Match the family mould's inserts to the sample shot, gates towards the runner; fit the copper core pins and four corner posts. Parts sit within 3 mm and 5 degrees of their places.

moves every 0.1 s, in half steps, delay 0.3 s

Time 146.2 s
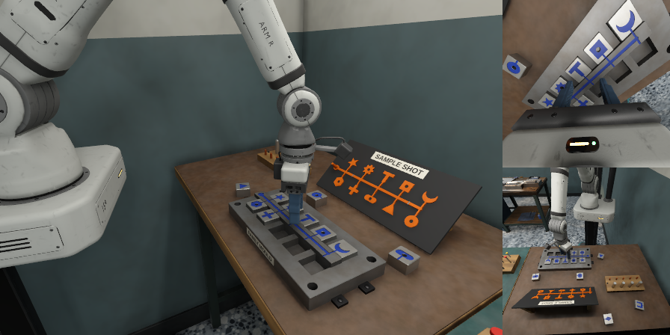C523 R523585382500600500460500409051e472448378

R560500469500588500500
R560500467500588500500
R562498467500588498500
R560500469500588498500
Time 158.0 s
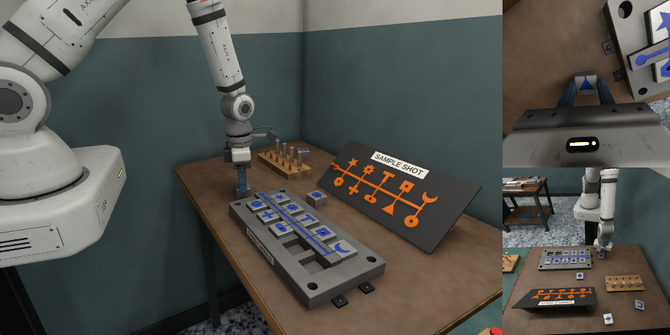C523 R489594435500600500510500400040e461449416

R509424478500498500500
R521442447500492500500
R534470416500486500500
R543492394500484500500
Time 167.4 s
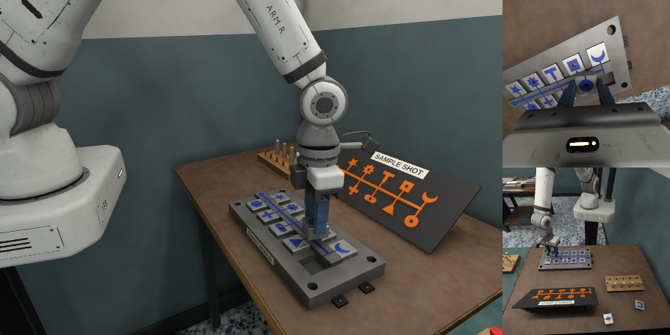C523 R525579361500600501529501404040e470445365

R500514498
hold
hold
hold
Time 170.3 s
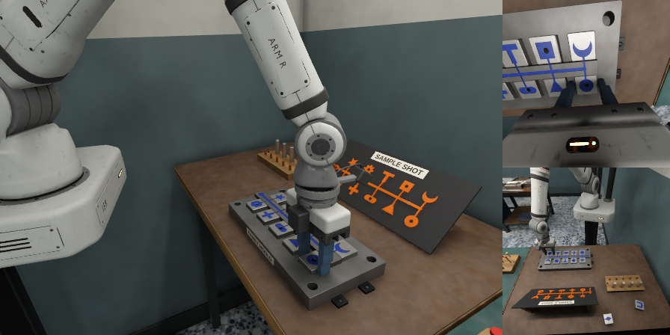C523 R523591354500600500545500411046e476452361

R499454522
R500452548
R502468580
R503488606
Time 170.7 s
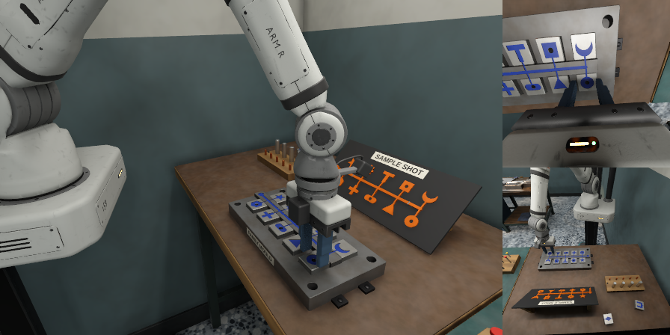C523 R524586355500600500545500411032e474450362

R502500618
R502500622
R502500622
R502500622
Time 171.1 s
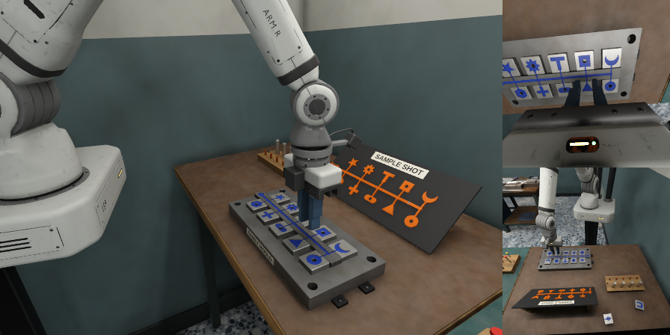C523 R524581376500600500545499411022e471446375

R504500622
R502500622
R502500622
R502498622
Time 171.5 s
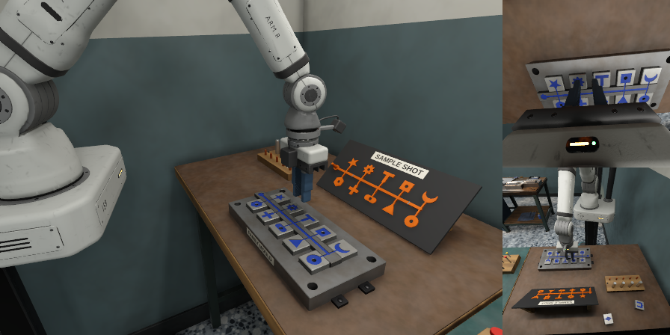C523 R525581402500600499545499411022e470447390

R502498622
R502500622
R504500622502500500500
R502500620
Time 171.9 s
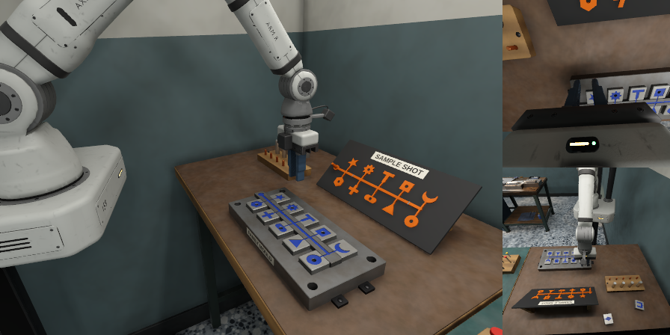C523 R525581428500600499545499411022e469451404

R502498608
R501500592
R501504562
R502508534
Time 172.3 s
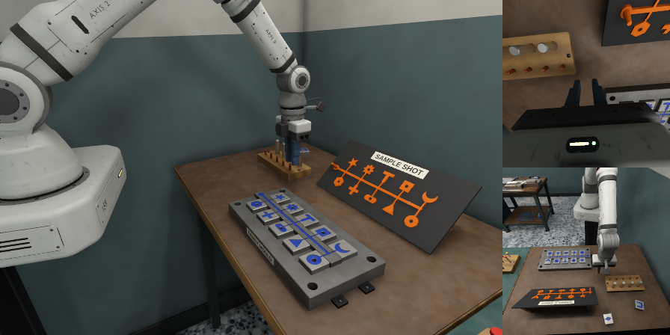C523 R526581452500600499545499411022e468458417

R501516512
R500520502
hold
R500504498
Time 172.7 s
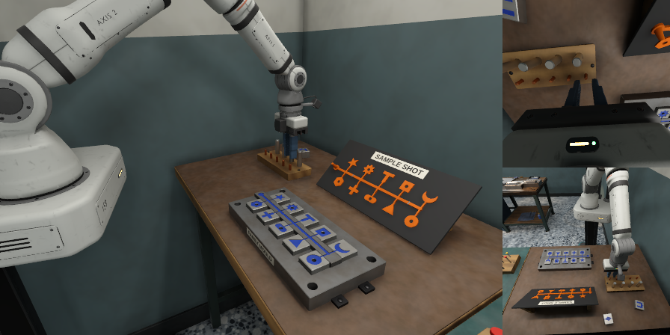C523 R526583461500600500545500411022e468462422

hold
hold
R500510500
R500520500
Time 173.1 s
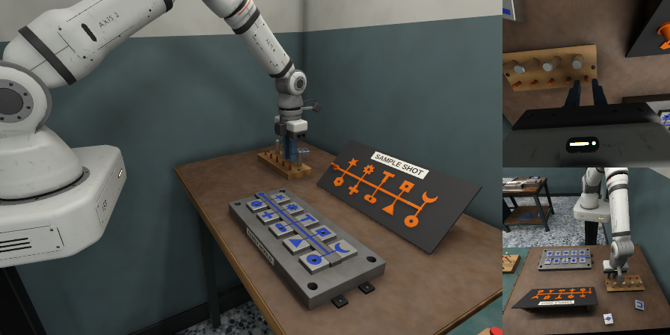C523 R526585461500600500545500411022e469463422

R500526500
R500524500
R500518500
R500510500500500500479
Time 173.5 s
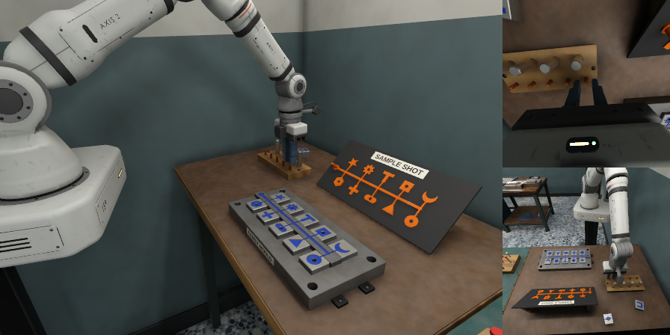C523 R526588461500600500545500411022e470465423

hold
hold
hold
hold
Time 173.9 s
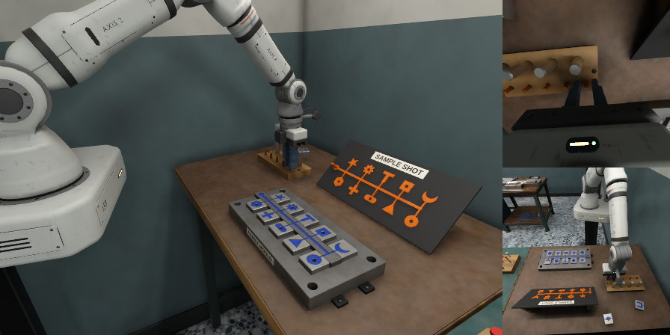C523 R526591461500600500545500411018e471467423

hold
R500496500
R500482500
R500462500
R498444496
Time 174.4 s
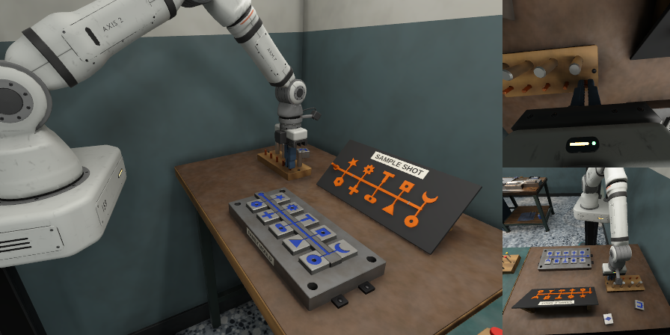C523 R526591461500600500545500411006e471467423

R497440488
R498458462
R498482432
R499496404
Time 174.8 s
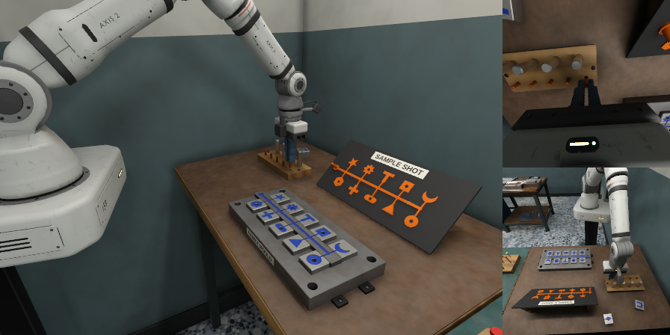C523 R526582461500600500545500411006e468460421

R498500384
R498500376
R495500374
R496500376
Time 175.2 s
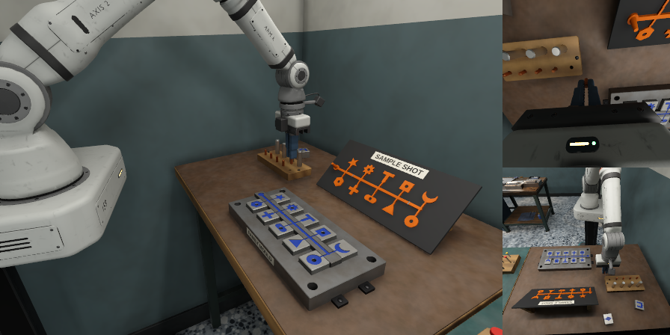C523 R526578445500600500545500411006e468453411

R497500374
R497500374
R497500374
R496500376
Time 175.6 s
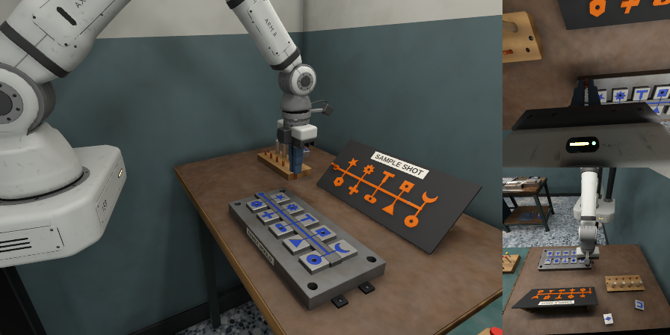C523 R525578419500600501545500411006e469447397

R498498376
R498498376
R498500376
R498500376
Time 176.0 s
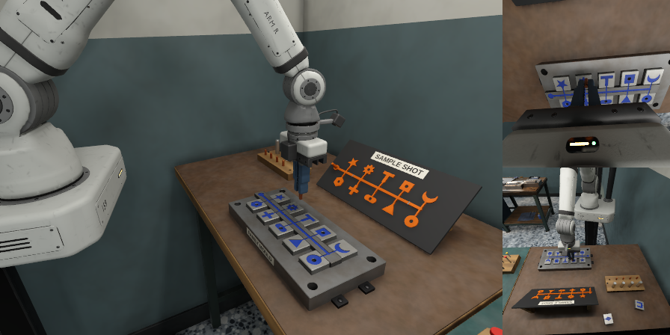C523 R524578392500600501545501411006e469445382

R496500382
R497504404
R498510432
R500516464
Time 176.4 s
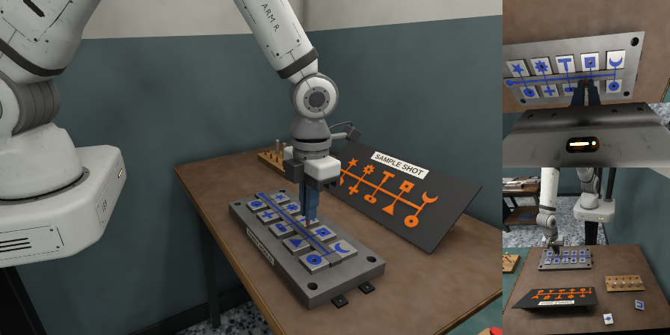C523 R524578366500600501545501411006e469444367

R499520486
R500514498
hold
hold
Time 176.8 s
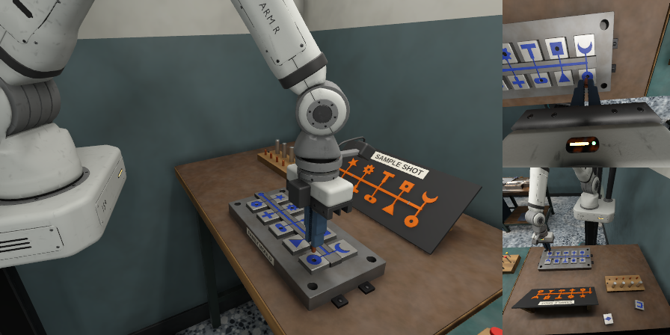C523 R523580354500600501545501411006e470446362

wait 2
R500502502
R500506502
R502512500
R500516500
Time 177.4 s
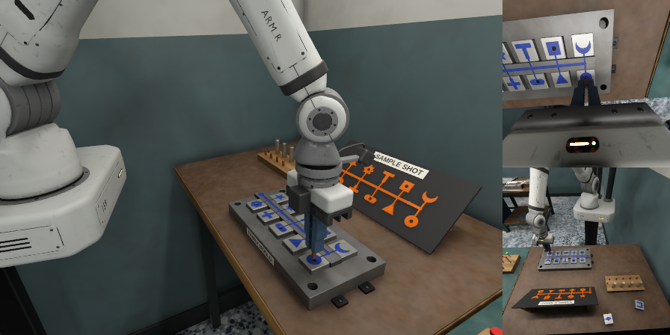C523 R524582354500600500545500411006e471447362

R500520500
R500520500
R500516500
R500512500
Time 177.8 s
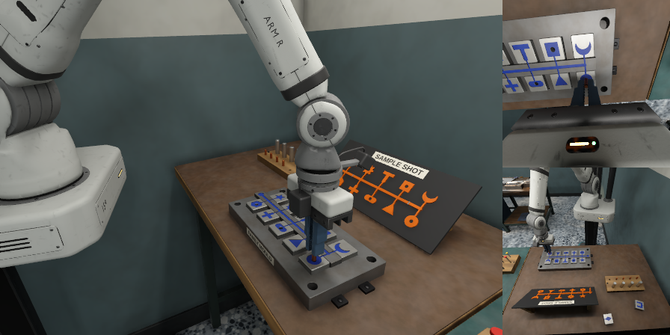C523 R524585354500600500545500411006e473449362

R500506500
hold
hold
R500502500500500500515
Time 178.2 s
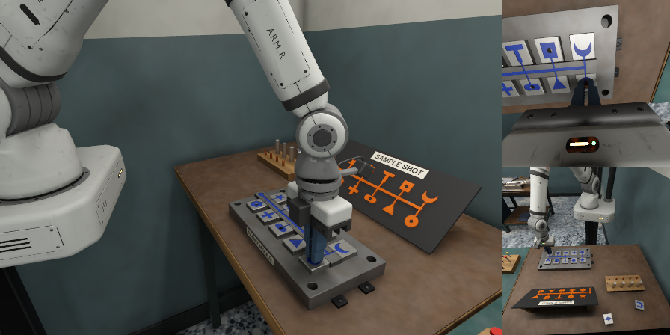C523 R524588354500600500545500411006e474451361

hold
hold
hold
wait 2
R500490500
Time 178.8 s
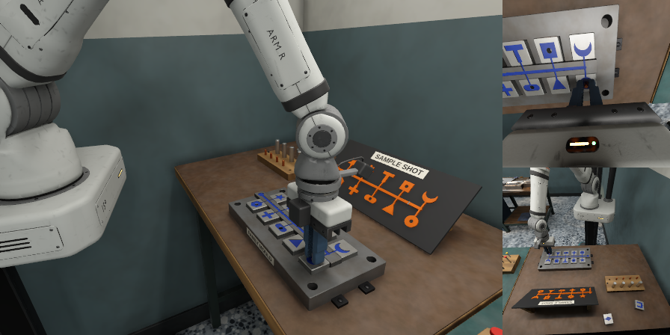C523 R524589354500600500545500411020e474451361

R500474500
R498462500
R498466502
R499476514
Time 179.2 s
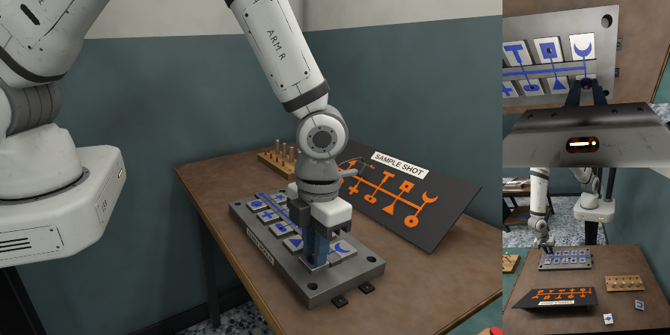C523 R524588354500600500545500411021e474450361

R500490534
R499498564
R499500596
R498500616
